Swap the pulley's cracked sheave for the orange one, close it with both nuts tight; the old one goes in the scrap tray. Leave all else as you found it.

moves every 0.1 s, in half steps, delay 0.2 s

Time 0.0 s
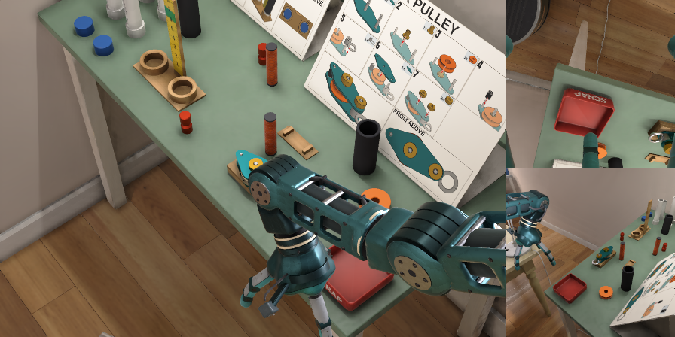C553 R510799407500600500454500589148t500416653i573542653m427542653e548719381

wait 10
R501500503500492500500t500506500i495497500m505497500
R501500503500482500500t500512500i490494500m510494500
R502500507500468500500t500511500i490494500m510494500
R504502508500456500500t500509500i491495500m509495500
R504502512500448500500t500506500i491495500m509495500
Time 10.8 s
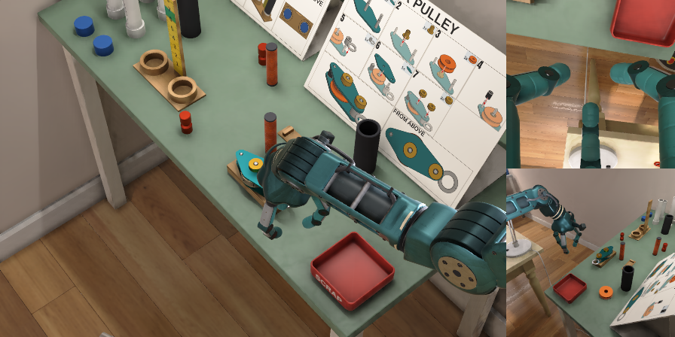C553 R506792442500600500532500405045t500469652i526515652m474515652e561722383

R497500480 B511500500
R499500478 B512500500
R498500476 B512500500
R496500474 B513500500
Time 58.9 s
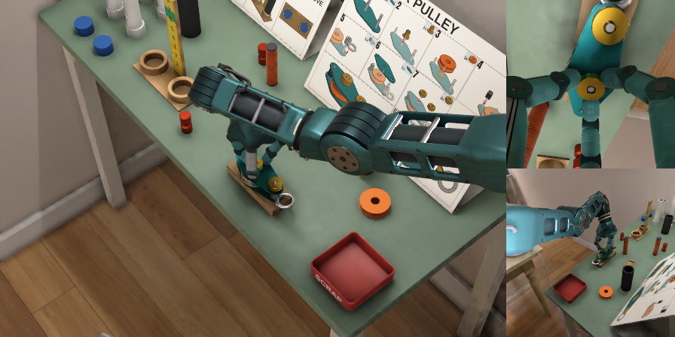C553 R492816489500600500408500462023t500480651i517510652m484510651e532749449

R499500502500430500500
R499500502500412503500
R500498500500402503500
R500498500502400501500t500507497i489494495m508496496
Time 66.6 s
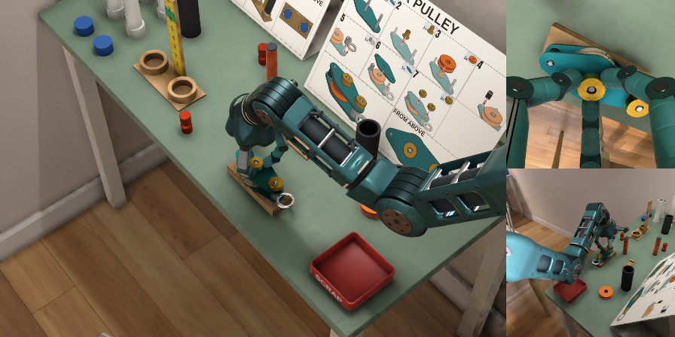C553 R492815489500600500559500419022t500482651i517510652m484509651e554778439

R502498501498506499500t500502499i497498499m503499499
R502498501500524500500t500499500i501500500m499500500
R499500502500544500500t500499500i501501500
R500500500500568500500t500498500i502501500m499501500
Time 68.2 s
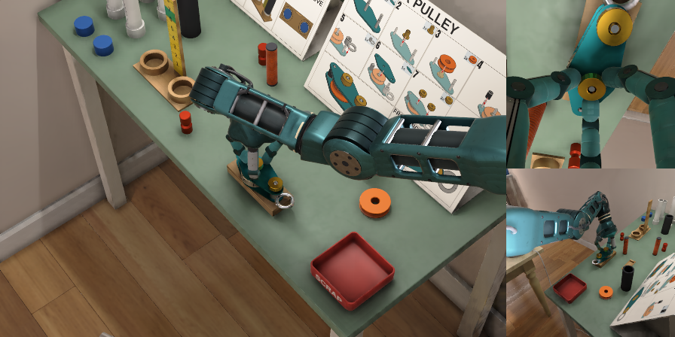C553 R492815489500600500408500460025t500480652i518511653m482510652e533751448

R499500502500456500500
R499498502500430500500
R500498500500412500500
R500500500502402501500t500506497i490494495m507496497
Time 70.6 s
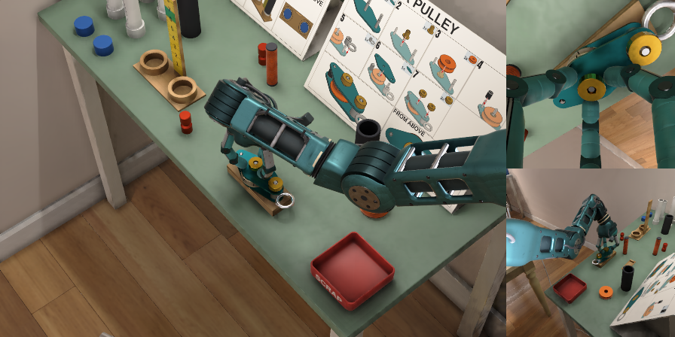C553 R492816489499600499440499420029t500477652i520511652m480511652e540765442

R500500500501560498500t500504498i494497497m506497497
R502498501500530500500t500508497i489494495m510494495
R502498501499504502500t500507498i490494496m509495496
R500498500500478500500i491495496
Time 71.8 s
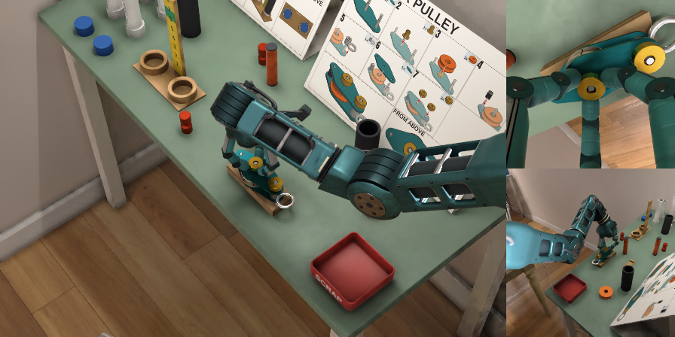C553 R492815489500600499473499404022t500481652i517510652m484509652e542768441

R502500501500402500500
R502498501500420500500
R502498501499442502500
R502500501499468502500
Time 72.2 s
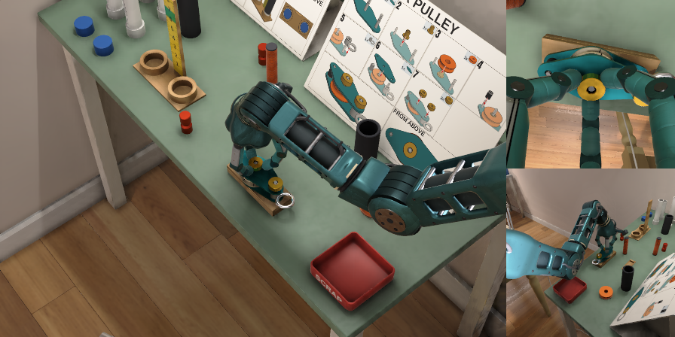C553 R492815489501600500541499409022t500481651i517510652m484509652e551776439

hold
R502500501500498500500
hold
hold
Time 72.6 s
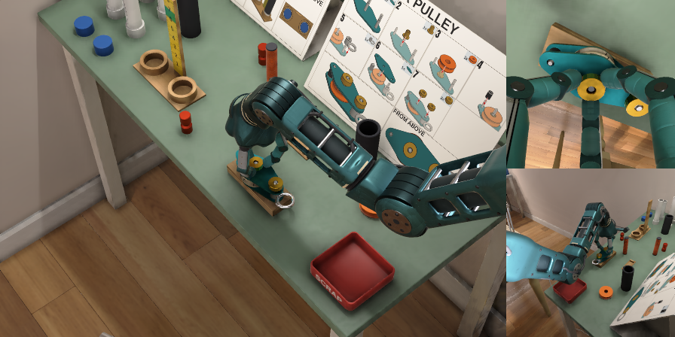C553 R492815489500600500559500419022t500481651i517510652m484509652e554778439

R500500503500502500500t500506497i490494495m509495496
R500500500498508499500t500502499i497498499m503498499
R500500500498524499500t500499500i501500500m499500500
R500500500498544499500t500499500i501501500
R500500500500568500500t500498500i502501500m499501500
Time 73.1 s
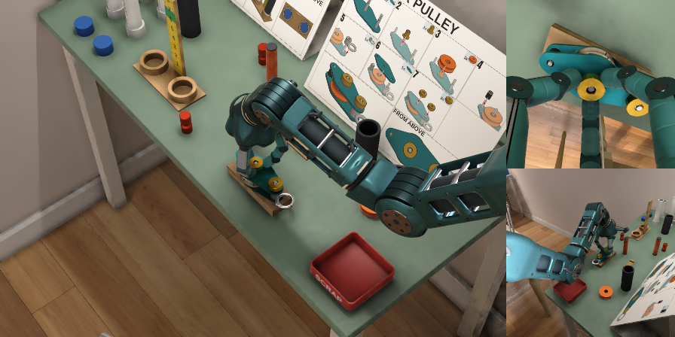C553 R492815489500600500556500417023t500480652i517510652m483510652e554778439

R500500500500588500500t500497500i502501500m498501500
R500500500500600500500m498501499
R500500500501602498500
R498500499501600498500t500498500i501501500m498501500
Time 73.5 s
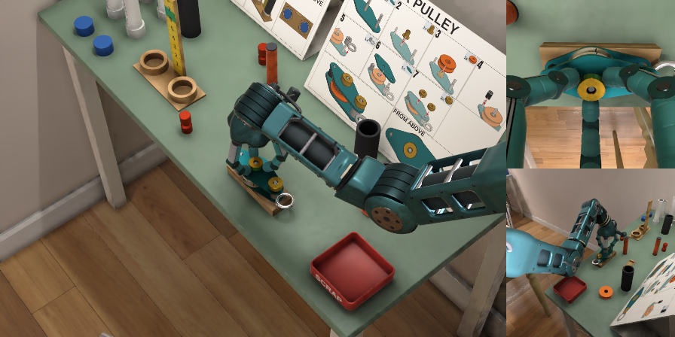C553 R492815489500600499508499400028t500478652i520511652m481511652e549775439

R497498500500600500500t500501501i498499500m501499501
R499498502500600500500t500503501i496498500m503499501
R500498503498598499500
R502500501498580499500t500501499i498499499m502499499
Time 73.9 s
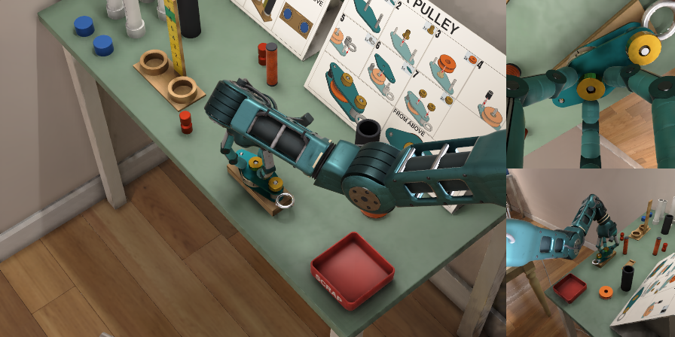C553 R492815489499600500440499420030t500477652i520511652m480512652e540765442

R500498500500560500500t500504498i494497497m506497497
R500500500500530500500t500508496i489494494m510494494
R500498500500506500500
R500498500500478500500t500505498i492495496m507496497
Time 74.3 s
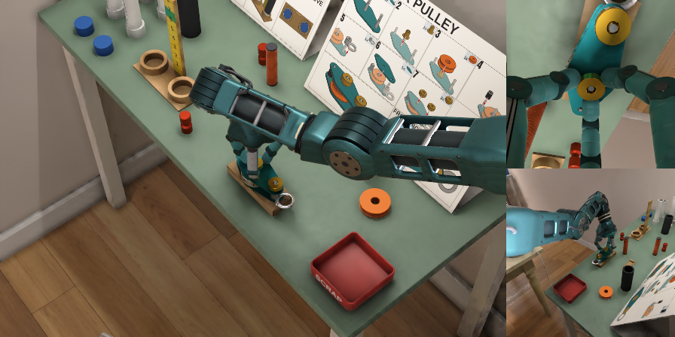C553 R492815489500600500408500460023t500480652i518510652m483510652e533751448

R500498500500456500500t500504498
R500498500500432500500
R500498500500412500500
R500498500500402500500
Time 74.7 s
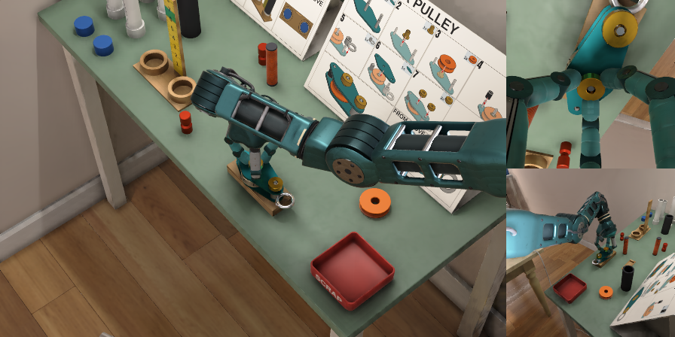C553 R492815489500600500418500443022t500481651i517510651m484509651e534754447

R500500500502400501500t500506498i491495496m508496496
R502500501502398501500t500507497i489494495m509495495
R502498501500398500500t500508497i488493494m510494495
R502500501500400500500
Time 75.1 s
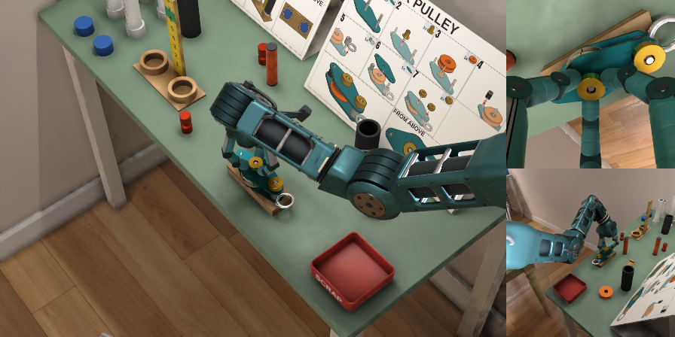C553 R492815489500600500473500404022t500481651i517510651m484509651e542768441

R502500501500404500500
R502498501502420501500
R502498501499440502500t500505498i491495496m508496496
R500500503499468502500t500502499i497498499m503498499
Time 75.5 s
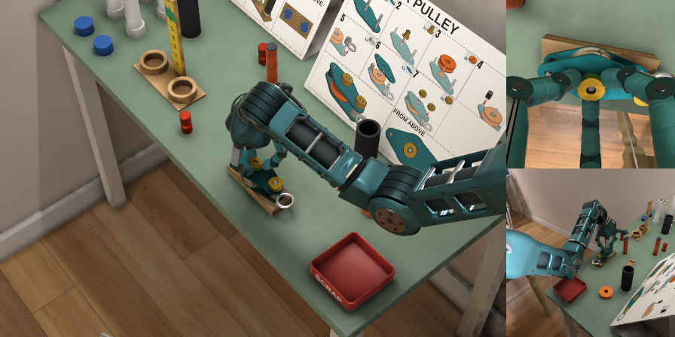C553 R492815489501600500541500409021t500481651i517510651m484509651e551776439

R500500503500496500500t500499500i501500500m499500500
R500500500500522500500i501501500
R500500500498544499500t500498500i502501500m499501500
R500500500497570500500t500498500
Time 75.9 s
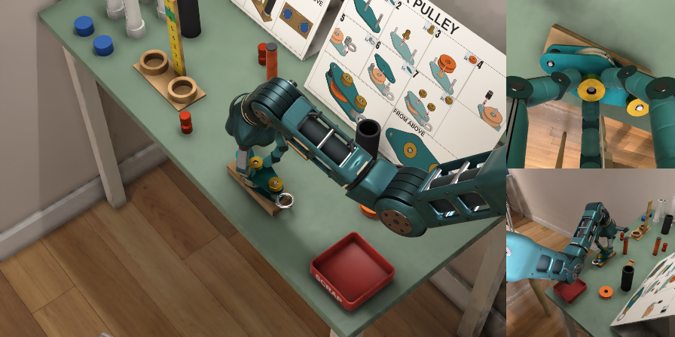C553 R492815489500600501556500417024t500480651i518510652m482510652e554778439

R500500500500588500500t500498500
R500500500500598500500m500500499
R500500500501602498500t500499500i501501500m499501500
R498500499501600498500t500499500
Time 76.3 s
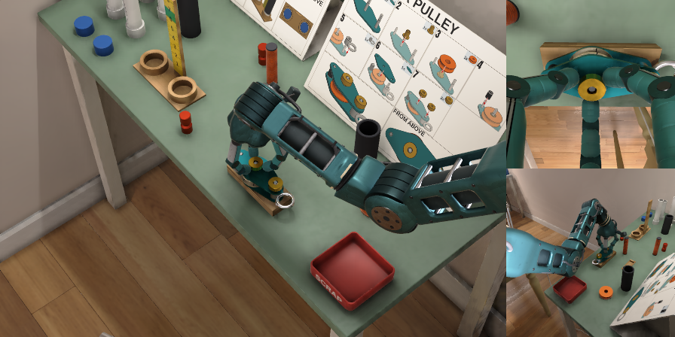C553 R492815489500600500508500400028t500478651i519511652m481511652e549775439

R498500499500600500500t500501501i499499501m501500501
R500500500498600499500t500503501i497498501m503498501
R500498503498598499500
R502498501500580500500t500502500i496498499m503498499
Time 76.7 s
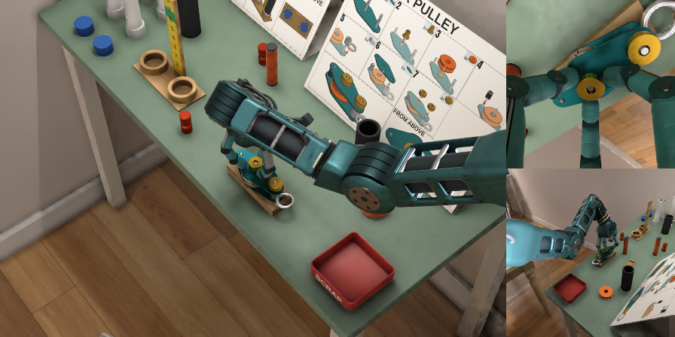C553 R492815489499600500440499420029t500478652i520511652m481511652e540765442

R500498500500558500500t500506497i491495495m508496496
R500500500500530500500t500509495i486492492m512493493
R499498502500506500500t500506497i491495495m509495495
R500498500500480500500m508495496
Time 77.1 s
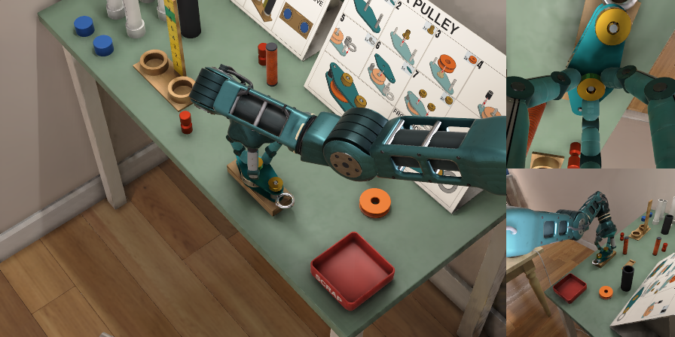C553 R492815489500600500408500460023t500481652i517510652m483510652e533752448

R500498500500458500500
R500498500500430500500t500506498i491495496
R499498502500410500500
R500498500500400500500t500507497i490494495m509495495
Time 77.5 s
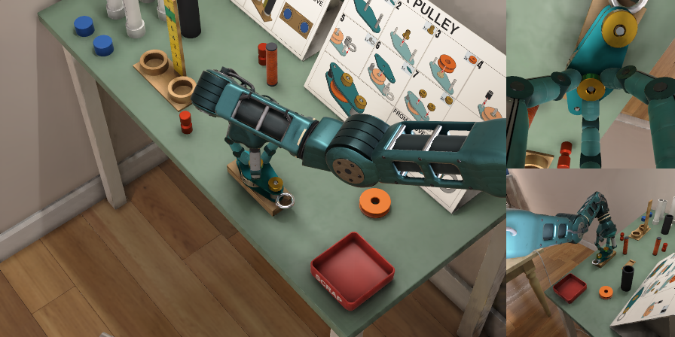C553 R492815489500600500417500444022t500481652i517510652m484509652e534754447

R500498500502400501500t500508497i488493495m510494495
R500498500502400501500t500509496i487492493m512493494
R502498501500400500500
R502498501500400500500
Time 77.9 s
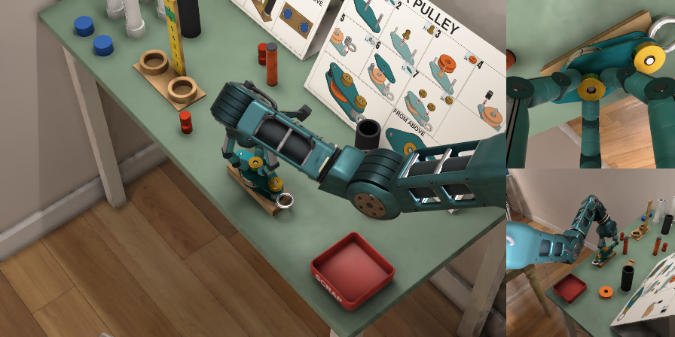C553 R492815489500600499473499404022t500481652i517510652m484509651e542768441

R502498501500404500500
R502498501502420501500
R502498501500440503500
R500498503499466502500
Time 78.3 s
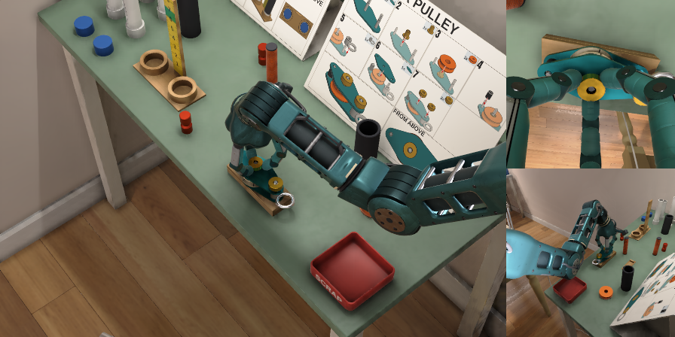C553 R492815489501600500540499409021t500482652i517510652m484509652e551776439

hold
hold
hold
R500498500500504500500t500504498i494496497m506496497
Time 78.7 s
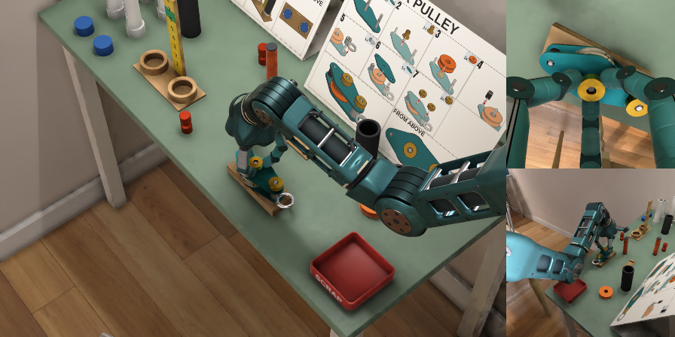C553 R492815489500600500559500419021t500482652i517510652m484509652e554778439

R500498500500508500500t500499500i499500500m501500500
R500500500500524500500i501500500m499500500
R502500501498544499500t500499500i501501500m499501500
R500500500498568499500t500498500i502501500m499501500
R500500500498588499500t500497500i502501500m498501500
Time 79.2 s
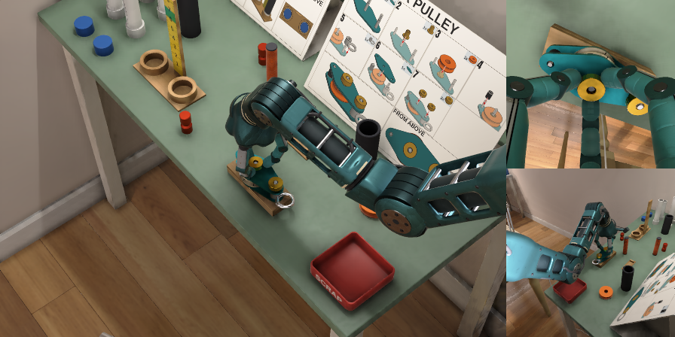C553 R492815489500600500553500415024t500480652i518510653m482510652e554777439

R498500499500598500500i502501500m498501499
R500500500501602498500t500498500i502501500
R500500500501602498500t500498500m498501500
R500500500500600500500t500501501i497498500m501499501
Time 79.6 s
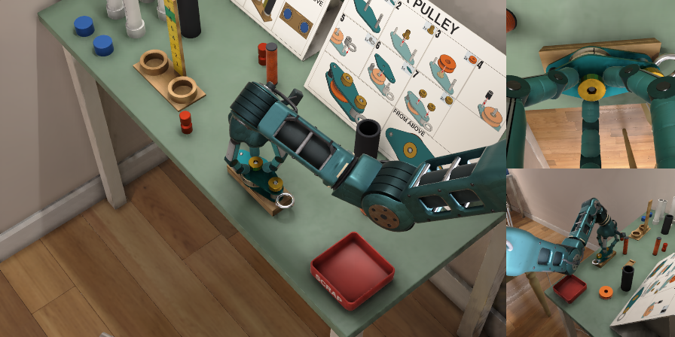C553 R492815489499600499499499400029t500477652i520511653m480511652e547773439

R500500500500600500500t500504501i495497500m503498501
R499500502498598499500
R499498502500580497500t500501499i498499499m502499499
R502498501500558500500t500504498i494496497m505497497
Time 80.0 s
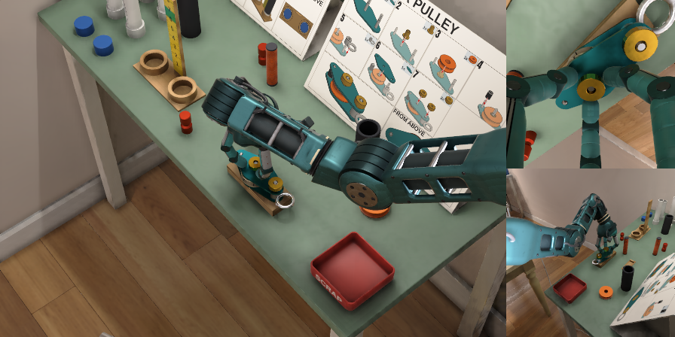C553 R492815489499600500433499426028t500478653i519511653m480512653e538762443

R500498500500530500500t500508496i488493494m510494495
R500500500500506500500t500510496i486492493m512493494
R499498502500480500500t500505498i490494495m507496497
R500498500500458500500
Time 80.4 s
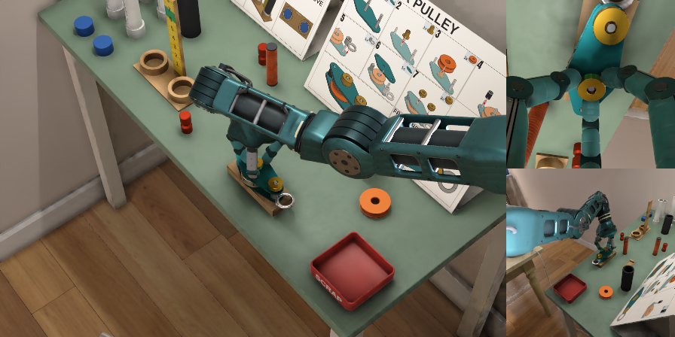C553 R492815489500600500408500461023t500481652i518510653m483510651e532750449

R500498500500430500500
R499500502500410500500i491495495
R500500500500402500500
R500498500502400501500t500507497i489493494m509495496
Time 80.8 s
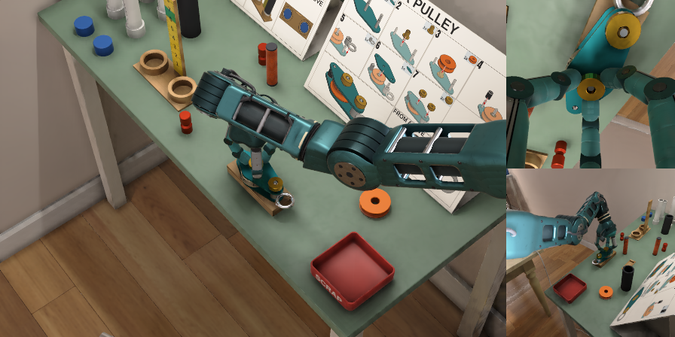C553 R492815489500600499422500437022t500481652i517510652m483510651e535757445

R500500500502400501500t500508496i487493493m510494495
R502500501500400500500m511494494
R502498501500400500500
R502498501500402500500
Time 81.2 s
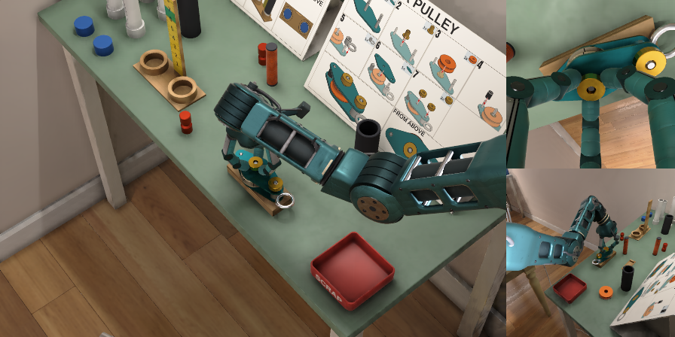C553 R492815489500600500481500402022t500481652i517510652m484509651e545770440

R502498501500420500500
R502498501499442502500t500506497i490494495m508496496
R500498503499468502500t500502499i497498499m503498499
R502498501499494502500t500499500i501500500m499500500
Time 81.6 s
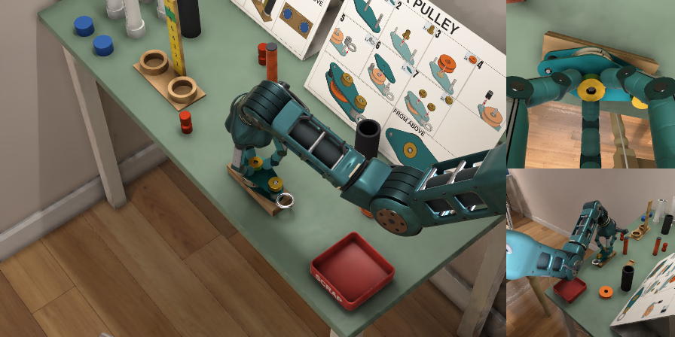C553 R492815489501600500546500411022t500481651i517510652m484510651e552777439

R500500500500522500500t500498500i501501500
R500500500500544500500t500498500i502501499m499500499
R500500500498568499500t500497500m499501499
R501502498498588499500t500498500i502501500
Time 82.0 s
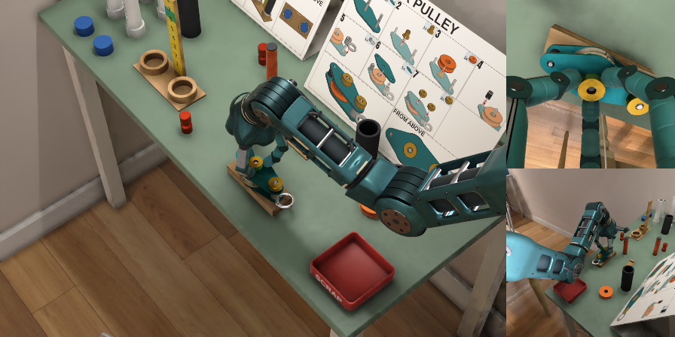C553 R492815489500600500553500415025t500480651i518511652m481511652e553777439

R498500499500600500500
R500500500501600498500m499501501
R500500500501600498500t500498501i501501500
R500500500500602500500t500500501i498499500
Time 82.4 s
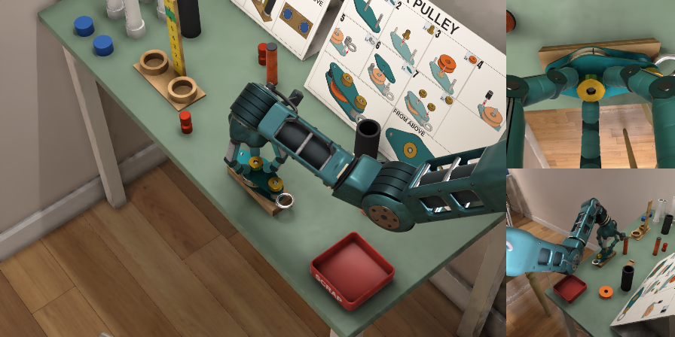C553 R492815489499600499498499400029t500477651i520512652m480511651e547773439

R499500502500602500500t500503501i496498500m503498501
R499498502498596499500
R500498500498580499500t500504500i497498500m504498500
R502498501500558500500t500502499i497498498m503498498
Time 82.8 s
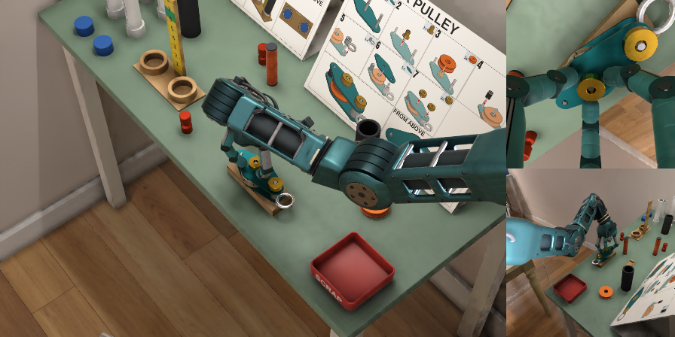C553 R492815489499600500433499426029t500477652i519511652m480512652e538762443

R500500500500530500500t500506497i492495496m507496496
R500500500500506500500t500506497i490494495m508496496
R500498500500480500500t500507497i489494495m508495496
R500498500500458500500
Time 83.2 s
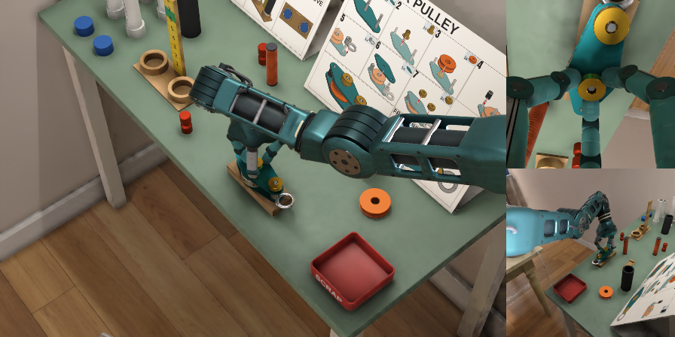C553 R492815489500600500408500461024t500480652i518510652m483510652e532750449

R497498500500430500500
R498498499500410500500m509495496
R500498500502400501500t500507497i488493495m509495496
R502500501502400501500t500508497i487493494m511494495
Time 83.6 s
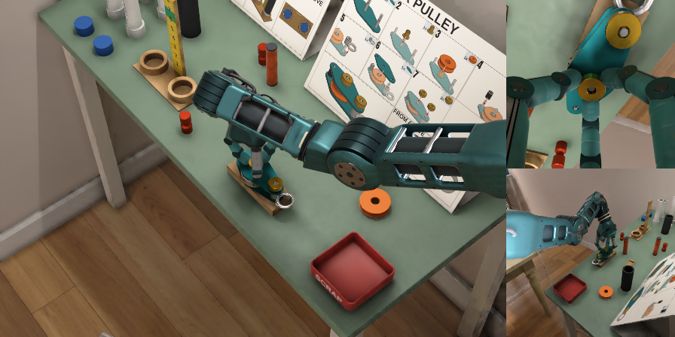C553 R492815489500600499422499438023t500481652i518510652m483510651e535757445

R502500501500400500500t500509496i486492493m512494494
R502498501500400500500
R502500501500400500500i486492493
R502500501502402501500
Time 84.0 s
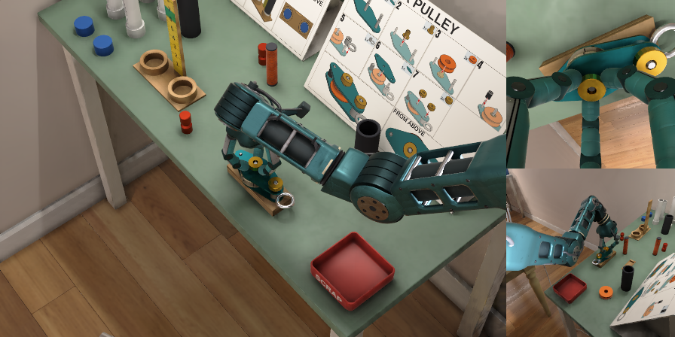C553 R492815489500600499482499402022t500482652i517510652m483510652e545770440

R502498501502420501500m512494494
R502498501500440500500
R502500501499468502500
R502500501499488502500
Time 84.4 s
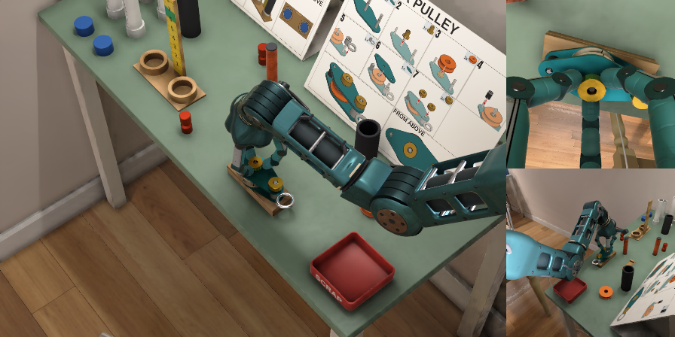C553 R492815489500600500546500411022t500482651i517510652m483510652e552777439

hold
R500500500
Rt500505498i491495496m508496497
R500500500500502500500t500502499i497498499m503499499
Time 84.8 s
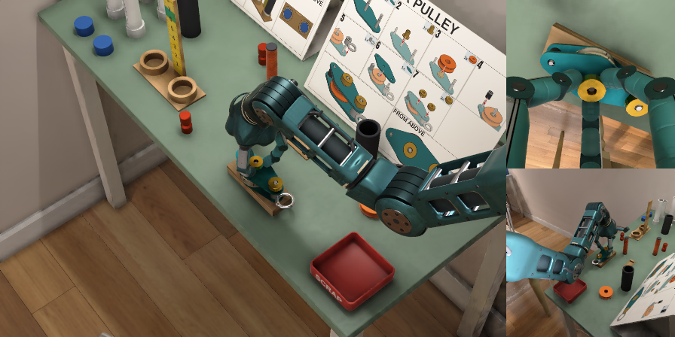C553 R492815489500600500559500419022t500482651i517510652m483510652e554778439

R500500500500508500500t500499500i501500500m499500500
R500500500500526500500t500499500
R500500500500550500500t500498500i501501500m499501500
R501500498498580499500t500498500i502501500m498501500
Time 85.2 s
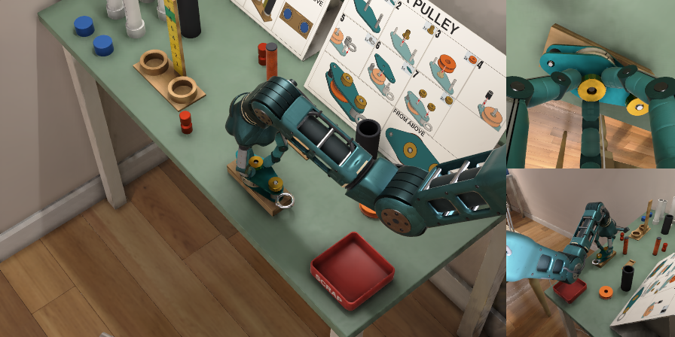C553 R492815489500600500555500417025t500480652i519511653m482510652e554777439

R500500500498602499500t500501500i498499499m501499500
R497500500501614498500t500504499i493496497m506497498
R499500502501614498500t500508497i489493495m511494495
R500498500501594498500t500510496i487492494m513492494
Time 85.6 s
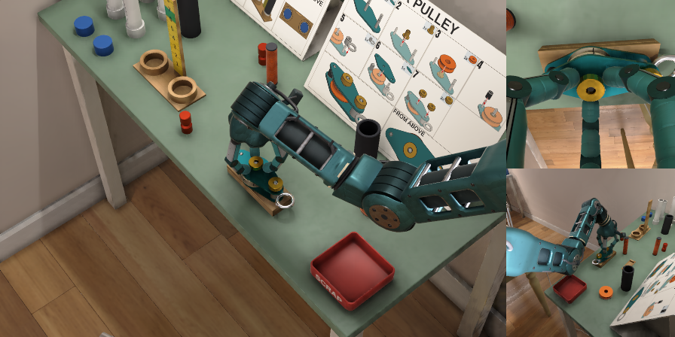C553 R492815489500600499499499400026t500479652i519511652m481511652e548774439

R500498500501568498500
R500498500500534500500
R500500500500506500500
R500500500500476500500
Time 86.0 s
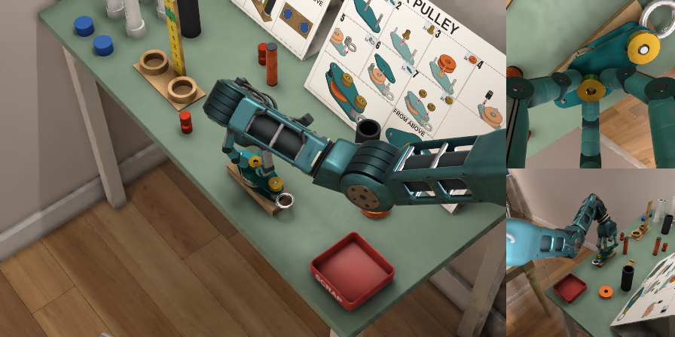C553 R492815489500600500442500418021t500482651i517510652m483510652e540764442

R500500500500450500500
R500500500500420500500
R500500500500398500500
R500500500500386500500
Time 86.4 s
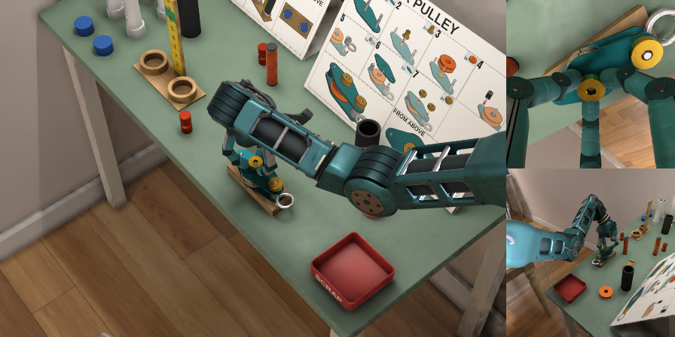C553 R492815489500600500462500408021t500482651i517510652m484510652e541766441

R502500501500388500500
R502500501502408501500
R502498501500432503500
R500494500499462502500
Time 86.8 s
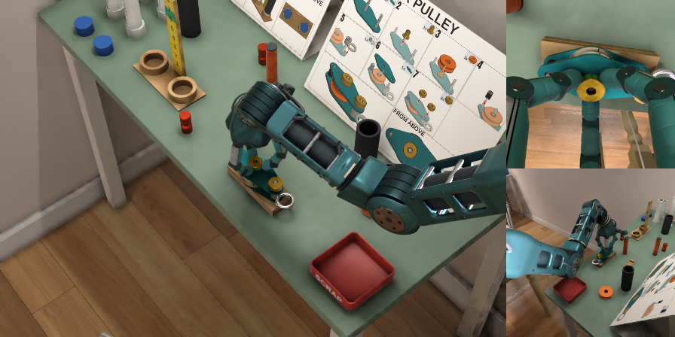C553 R492815489501600500537499407021t500482651i517510652m483510652e550775439

R502490501
R500492500500498500500
hold
hold
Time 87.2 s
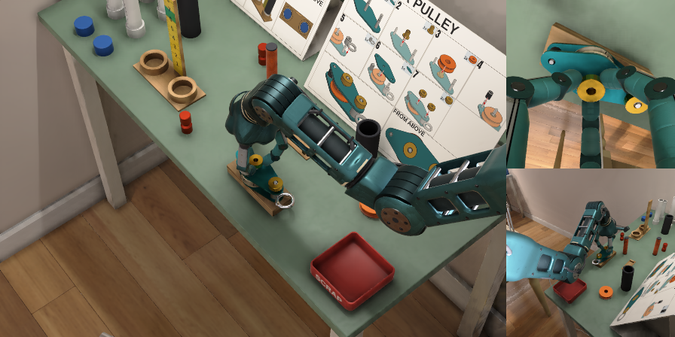C553 R492814489500600500558500419021t500482651i517510652m483510652e554777439

hold
R500496500
R500490500
R500482500
R501474498
R507468498500506500500
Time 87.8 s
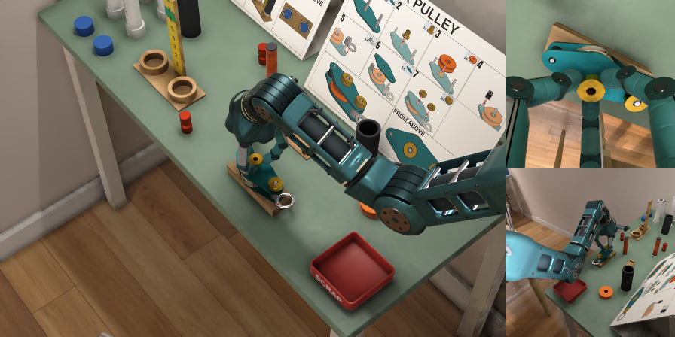C553 R492813489500600500558500419021t500482651i517510652m483510652e553777440

R517464498500514500500
R539470492500530500500
R563478488500548500500
R582490482498562499500
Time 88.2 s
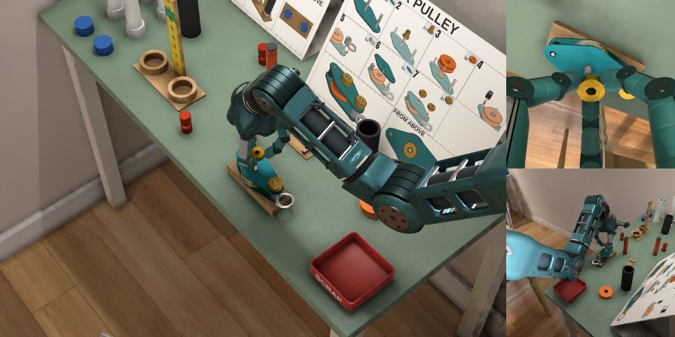C553 R494807489500600500554500416021t500482651i517510652m483510652e553776440

R590496481500570497500
R594502479500574497500
R591506480500572497500
R579522483498560499500
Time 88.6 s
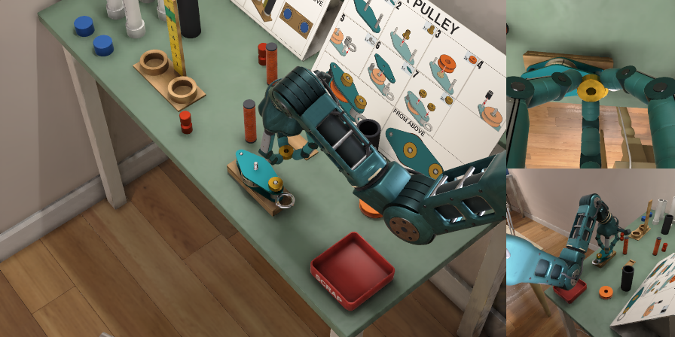C553 R509804486499600500517500402021t500482651i517510652m483510652e558781437

R561542486498546499500
R538566494500528497500
R517580498500514497500
R504576498
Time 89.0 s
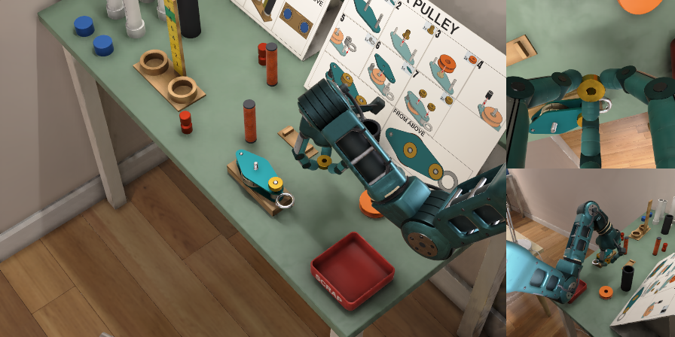C553 R525808482499600500475499403021t500482651i517510652m483510652e566786433

R501562498
R500544500
R500532500
R500522500
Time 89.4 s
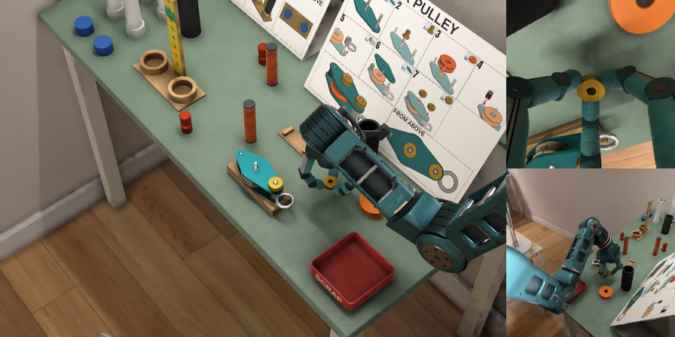C553 R527823482500600499469499405021t500482651i517510652m483510652e571789429

R500514500
hold
hold
Rt500506498i491494496m508495496
